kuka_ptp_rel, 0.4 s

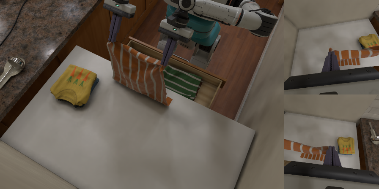R joints 123 47 -89 107 -91 89 60, 527 -203 1200, 58 1 -81, 1 -100 -1, 2. L joints 126 22 -92 97 -90 89 75, 524 58 1200, 58 1 -82, 1 -100 0, 3. Torso joints 365. Base. Camera 1093 274 2121, -38 -22 -90, -49 87 0

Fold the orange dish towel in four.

R: PTP_REL {A1 -5.36, A2 -3.14, A3 -2.37, A4 -6.45, A5 -3.57, A6 -4.14, A7 -3.22}
R: GRIP(0.0)
L: PTP_REL {A1 -5.36, A2 -1.83, A3 -2.77, A4 -6.26, A5 -3.31, A6 -4.04, A7 -3.91}
L: GRIP(4.3)
